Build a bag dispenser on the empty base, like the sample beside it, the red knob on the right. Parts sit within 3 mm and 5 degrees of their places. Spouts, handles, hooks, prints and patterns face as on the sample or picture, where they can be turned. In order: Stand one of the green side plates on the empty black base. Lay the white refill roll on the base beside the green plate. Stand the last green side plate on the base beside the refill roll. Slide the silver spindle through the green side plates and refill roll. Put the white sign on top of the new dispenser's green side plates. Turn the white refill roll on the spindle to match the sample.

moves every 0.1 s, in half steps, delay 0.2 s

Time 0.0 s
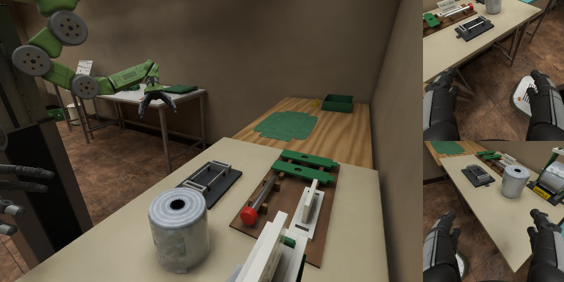C524 R408564332580556523536488407126t518426647i518574647m482574647r482426647e333553385 L439564473523566429403506475126t518574647i518426647m482426647r482574647e368532467

hold
B501503497
B504509490
B509519480
L503502505 B514528471
B518537462
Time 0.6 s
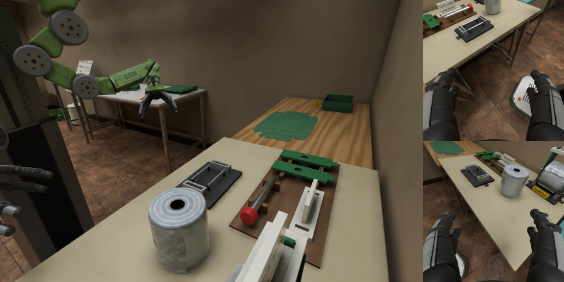C524 R408564332580555522534488407126t518426647i518574647m482574647r482426647e333553387 L441564473522566428403506477126t518574647i518426647m482426647r482574647e370532468

L508504506 B522544453
B526551446
R502500501 B529555441
B531558437
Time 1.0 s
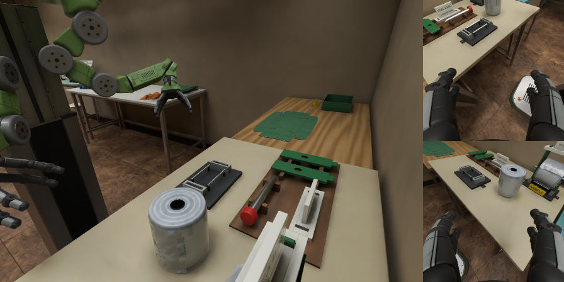C524 R409564337582556512523488403126t518426647i518574647m482574647r482426647e341553398 L460564473513566426401506488126t518574647i518426647m482426647r482574647e386532475

R501500498 B532560434
B532562433
B532561434
B531559437
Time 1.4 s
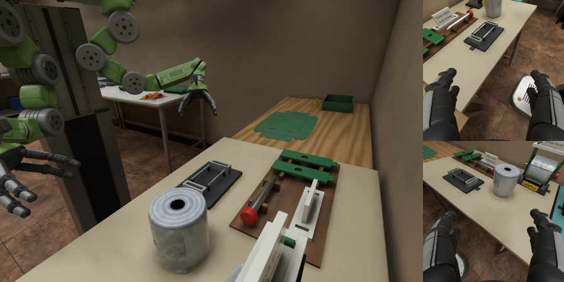C524 R412564343583556497504488401126t518426647i518574647m482574647r482426647e356553416 L487564467498566425400506507126t518574647i518426647m482426647r482574647e414532483

B529555441
B526551445
B523545452
B519538460
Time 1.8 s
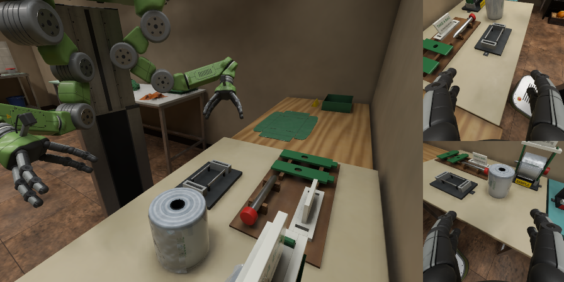C524 R417564349581556483488487402126t518426647i518574647m482574647r482426647e375553431 L511565459486566426403506523126t518574647i518426647m482426647r482574647e445532486

B514529469
B510520478
B505511488
hold
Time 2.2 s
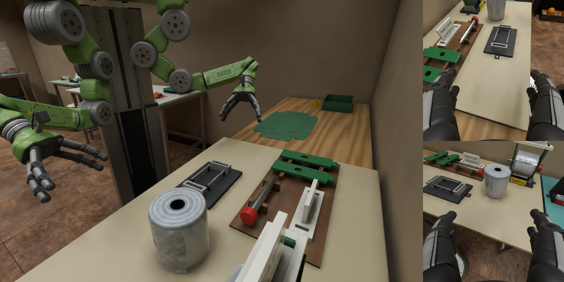C524 R420564351578556473475488404126t518426647i518574647m482574647r482426647e388553438 L528565448476566429407505536126t518574647i518426647m482426647r482574647e464532485

hold
hold
hold
hold
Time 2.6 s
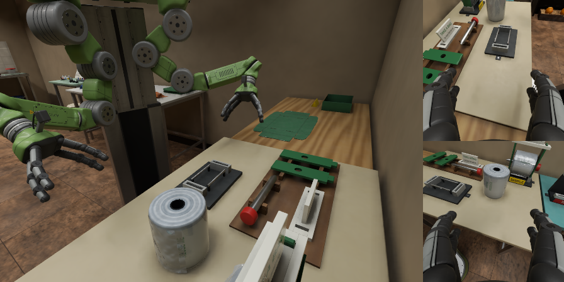C524 R419564352578556472474488404126t518426647i518574647m482574647r482426647e391553440 L528564447476566429407506537126t518574647i518426647m482426647r482574647e468532484

hold
L510506498502496501500t500494500i500506500m500506500r500494500
L520510491503492503500t500489500i500511500m500511500r500489500
L538518482506484502500t500489500i500512500m500512500r500488500
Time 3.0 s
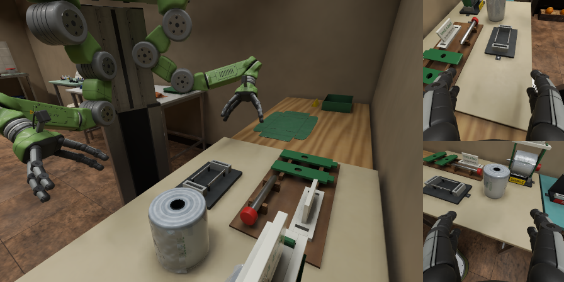C524 R420564352578556472474488404126t518426647i518574647m482574647r482426647e391553440 L529565447476566429407506537126t518574647i518426647m482426647r482574647e468532484

L553526474509478505500t500491500i500511500m500511500r500489500
L563530464512472507500t500493500i500511500m500511500r500489500
L567528457516466508500t500495500i500511500m500511500r500489500
L562524453518464507500t500495500i500511500m500511500r500489500
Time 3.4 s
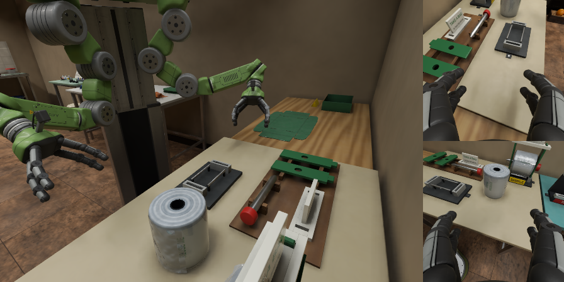C524 R420564352578556472474488404126t518426647i518574647m482574647r482426647e391553440 L538569443482569430403500525103t518560647i518441647m482441647r482559647e472538484

L551520451519466508500t500494500i500510500m500510500r500490500
L541514451522468508500t500492500i500504500m500504500r500496500
L535510448522468508500t500491500i500504500m500504500r500496500
L529506446522468508500t500501500i500504500m500504500r500496500
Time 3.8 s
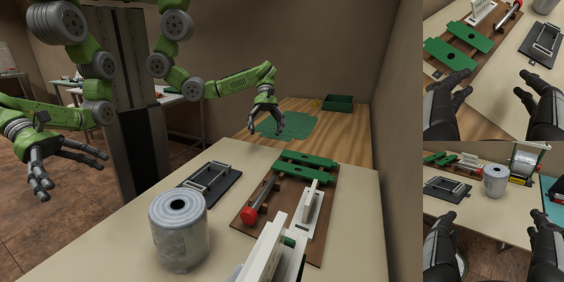C524 R420564352578556472474488404126t518426647i518574647m482574647r482426647e391553440 L551575433492577437400491501083t518553647i518454647m482454647r482546647e480542483

L526506446522468508500t500491500i500521498m500521498r500479498e528498476
L523506447523468506500t500498500i500501500m500501500r500499500e529496472
L521506447524468509500t500496500i500501500m500501500r500499500e530490467
L519502446522468508500i500490500m500490500r500510500e533482463
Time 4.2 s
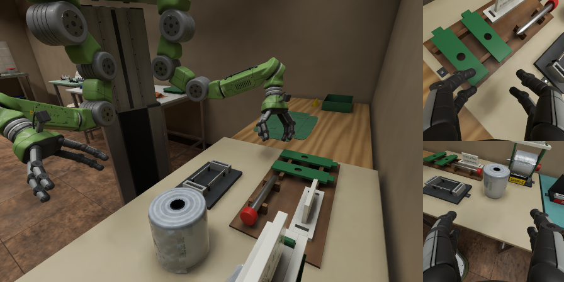C524 R420564352578556472474488404126t518426647i518574647m482574647r482426647e391554440 L557577422500587450404487477064t518545647i518465646m482465646r482535646e486541478

L519504446522468508500i500494500m500494500r500506500e535480458
L519506446523468506500e538480451
L521508447522468508500
L521508447522468508500
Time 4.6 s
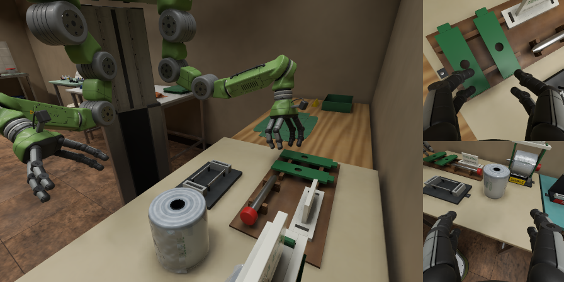C524 R420564352578556472474488404126t518426647i518574647m482574647r482426647e391553440 L562579410504594466413487453071t518544647i518457647m482457647r482543647e493538470

L519510449522468508500
L519512449520468507500
L519512449520470507500
L518512453519472505500
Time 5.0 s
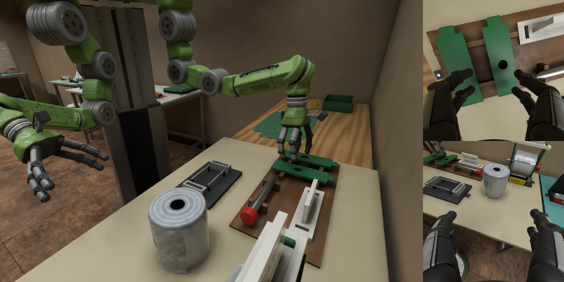C524 R420564352578556472474488404126t518426647i518574647m482574647r482426647e391554440 L567582399503599484427491432072t518544647i518456647m482456647r482544647e503532458

L516510459516476506500
L510506472512482505500
L506502484507490501500
L502500494503496500500
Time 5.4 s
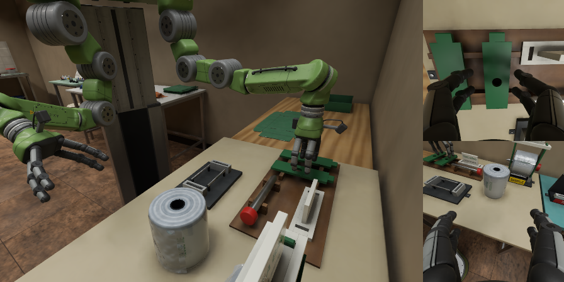C524 R420564352578556472474488404126t518426647i518574647m482574647r482426647e391554440 L571584390500600498442498418072t518544647i518456647m482456647r482544647e512522445

hold
hold
hold
hold
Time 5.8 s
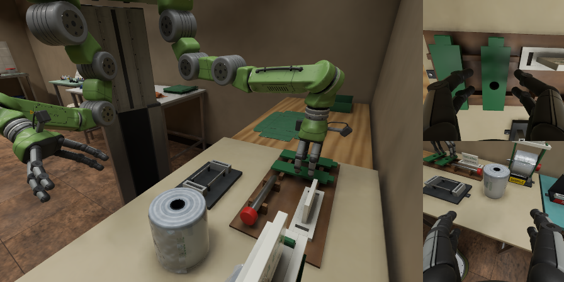C524 R420564352578556472474488404126t518426647i518574647m482574647r482426647e391553440 L571585388500600500445500417072t518544647i518456647m482456647r482544647e515519441

hold
L497498503
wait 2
L496498502
hold
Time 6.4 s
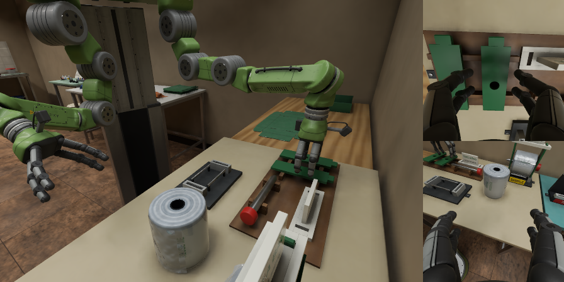C524 R420564352578556472474488404126t518426647i518574647m482574647r482426647e391553440 L571585388500600500445500417072t518544647i518456647m482456647r482544647e514520441

hold
L497504500
L497512500t500498500i500503500m500503500r500497500
L497522500t500496500i500505500m500505500r500495500
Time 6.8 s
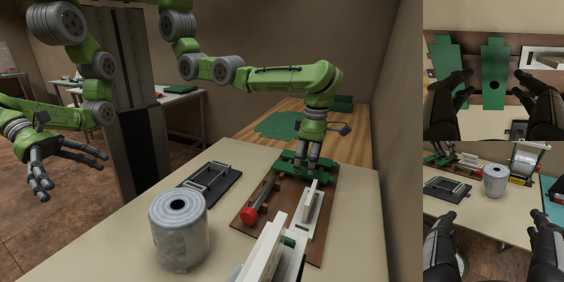C524 R420564352578556472474488404126t518426647i518574647m482574647r482426647e391553440 L571585388500600500445500417072t518544647i518456647m482456647r482544647e514520441

L497528500t500496500
L496526502t500495500i500505500m500505500r500495500
L496518502t500495500i500505500m500505500r500495500
L499510502t500495500i500505500m500505500r500495500
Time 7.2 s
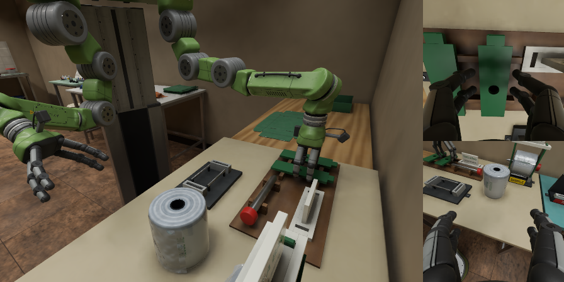C524 R420564352578556472474488404126t518426647i518574647m482574647r482426647e391553440 L571589388500600500445500417065t518541647i518460647m482460647r482540647e514521441

Lt500494500i500505500m500505500r500495500
L499498502t500494500i500505500m500505500r500495500
Lt500499500i500501500m500501500r500499500
Lt500488497i500518496m500518496r500482496
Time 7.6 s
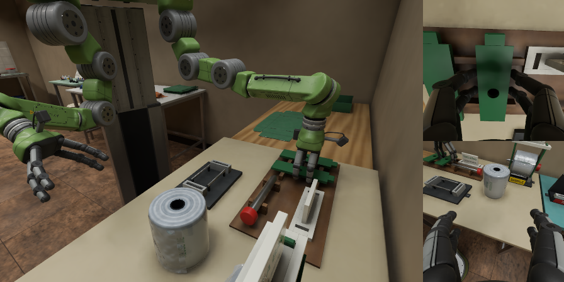C524 R420564352578556472474488404126t518426647i518574647m482574647r482426647e391553440 L570592388500600500445500417053t518535647i518465647m482465647r482535647e514522441

L497494500t500476492i500535488m500535488r500466488
L494484501497502500500t500467487i500545480m500545480r500456480
L492476501494504498500t500469488r500457481
L482470500488508498500i500544481r500458482
L468466497481512497500t500482494i500524490m500525489r500475489
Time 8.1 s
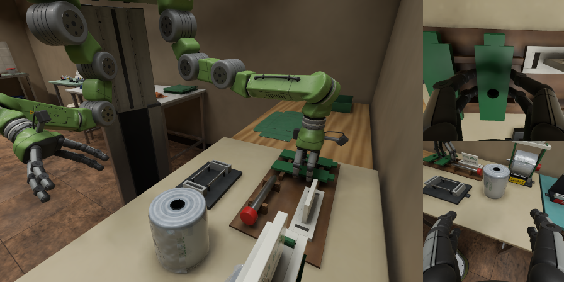C524 R420564352578556472474488404126t518426647i518574647m482574647r482426647e391553440 L570591388500600499444499417049t518532646i518467646m482467646r482532646e514522441

L459466497477516496500i500516495m500519493r500480493
Re498498499 L451468496473520495500t500484494i500517493m500520492r500479491e453540544
L450470495471522494500t500481490i500521488m500524487r500475486
L450474495468522494500t500477488i500525486m500529483r500471482
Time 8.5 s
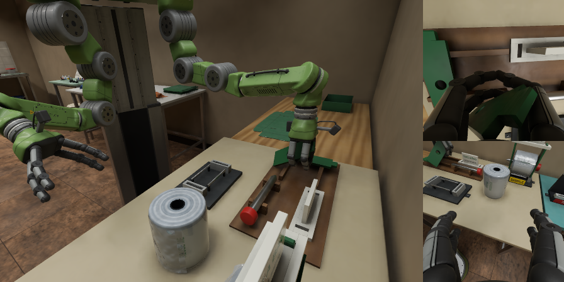C524 R420564352578556472474488404126t518426647i518574647m482574647r482426647e391553440 L566585387502599489439493421000t518509640i518499637m482496638r482505638e507526448

R498504496500500497500 L450478492470522496500t500476487i500526485m500530482r500469481
R499512486498502496500 L450482492470524496500
R500522474495504491500 L451480490470524496500i500527482m500530480
R504528464493504486500 L450480492470522496500
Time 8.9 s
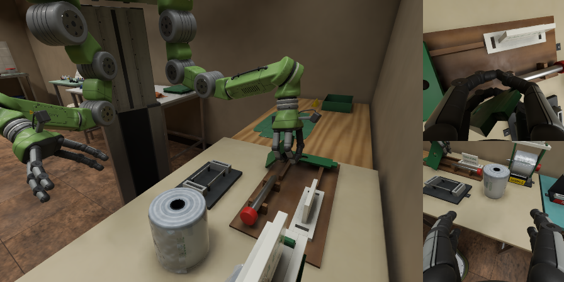C524 R420564352578556472474488404126t518426647i518574647m482574647r482426647e391553440 L555579385503594467427480435000t518508644i518499640m482496642r482505642e496534458

R512534458491506482500 L448480491468522494500r500469479
R523538457491508480500 L448482491468522494500
R536540463492510478500 L450480492470522496500
R546536470492510478500 L450480492470522496500t500476486
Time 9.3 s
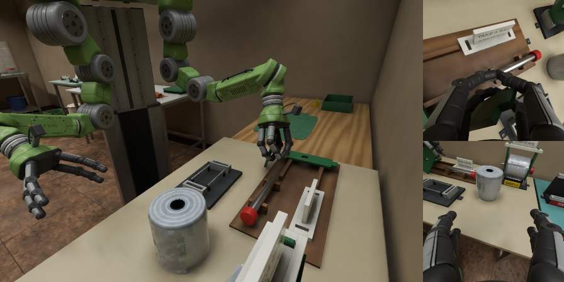C524 R421569345581549468471487405126t518426647i518574647m482574647r482426647e390556437 L545575383499585448416471454000t518507644i518499641m482496643r482505643e488540467

R555534481491512480500 L451480490468524494500t500503502i500492506m500495504r500505504
R550524490493510484500 L460484492474518497500t500500502i500495506m500497504r500502504
R527512499496506492500 L478490498487510500500m500499503r500501503
L494496501t500496501i500501502m500502502r500502501
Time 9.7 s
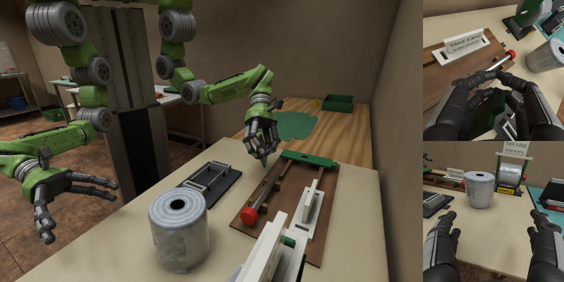C524 R431578336586531459462486409126t518426647i518574647m482574647r482426647e389559438 L532570379492570429408467478000t518508645i518498642m482495643r482506644e481544473

Lt500496500m500503500
Lt500490495i500516492m500515492r500483492
Lt500482490i500527484m500525485r500471485
Lt500489494i500517491m500515492r500482492
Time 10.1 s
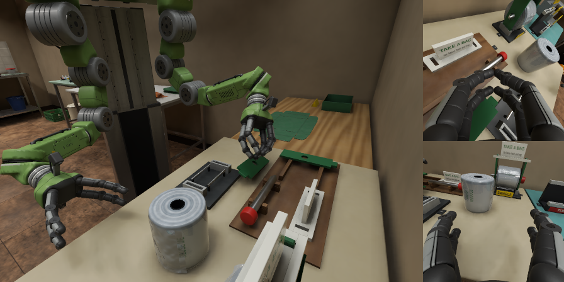C524 R434579336586528457459486410126t518426647i518574647m482574647r482426647e388559440 L530569379489566425407466484000t518507647i518493647m482493647r482509647e480545474

Lt500498499i500505498m500504499r500494498
Li500504498m500503499r500495498
R504502501498502499500 L499500502501502498500t500504500i500498500m500497500r500501500
R513504500498504496500 L499502504503504497500t500520502i500480502m500480502r500519502
